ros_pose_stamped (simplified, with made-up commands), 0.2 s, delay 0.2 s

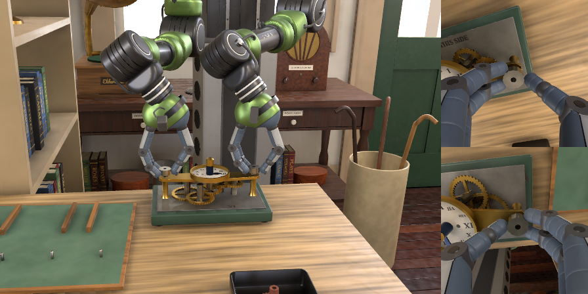R 399 -352 96, 1 0 -100, -23 -97 0, 18, tips 0 -16 146, 12 20 147, -12 18 147. L 443 -176 97, 0 -1 -100, 56 83 -1, 20, tips 0 20 145, 12 -17 147, -12 -17 147. Base. Camera 1266 -558 441, -89 33 -32, 34 94 2
right_pose: {position: {x: 0.3989, y: -0.3515, z: 0.0957}, orientation: {x: 0.993, y: -0.118, z: 0.003, w: 0.001}}
right_gripper: {position: 0.0181}
right_thumb: {thumb_x: 0.0000, thumb_y: -0.0163, thumb_z: 0.1457}
right_index: {index_x: 0.0115, index_y: 0.0198, index_z: 0.1469}
right_middle: {middle_x: -0.0115, middle_y: 0.0179, middle_z: 0.1469}
left_pose: {position: {x: 0.4425, y: -0.1758, z: 0.0965}, orientation: {x: 0.293, y: 0.956, z: -0.003, w: 0.001}}
left_gripper: {position: 0.0199}
left_thumb: {thumb_x: 0.0000, thumb_y: 0.0203, thumb_z: 0.1453}
left_index: {index_x: 0.0115, index_y: -0.0165, index_z: 0.1467}
left_middle: {middle_x: -0.0115, middle_y: -0.0168, middle_z: 0.1466}
base: {forward: 0.0000, left: 0.0000, turn_left: 0.000}

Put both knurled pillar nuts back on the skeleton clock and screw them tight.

right_pose: {position: {x: 0.4008, y: -0.3528, z: 0.0955}, orientation: {x: 0.906, y: -0.423, z: -0.001, w: 0.002}}
right_gripper: {position: 0.0015}
right_thumb: {thumb_x: 0.0000, thumb_y: -0.0099, thumb_z: 0.1426}
right_index: {index_x: 0.0115, index_y: 0.0103, index_z: 0.1448}
right_middle: {middle_x: -0.0115, middle_y: 0.0087, middle_z: 0.1441}
left_pose: {position: {x: 0.4439, y: -0.1765, z: 0.0965}, orientation: {x: 0.576, y: 0.817, z: -0.002, w: 0.001}}
left_gripper: {position: 0.0023}
left_thumb: {thumb_x: 0.0000, thumb_y: 0.0133, thumb_z: 0.1436}
left_index: {index_x: 0.0115, index_y: -0.0111, index_z: 0.1451}
left_middle: {middle_x: -0.0115, middle_y: -0.0114, middle_z: 0.1452}
